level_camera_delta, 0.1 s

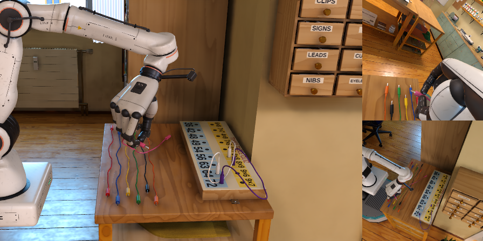R -101 509 1142, -6 100 3, -46 0 -89, 0, tips 24 54 154, 26 78 156, 9 64 89, -15 61 79, -31 59 72. Base. Camera 1438, 2 35 94, 100 -5 0

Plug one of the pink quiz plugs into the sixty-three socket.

R519491506502468507500t502513494i503487493m500500500r500500499l501500500
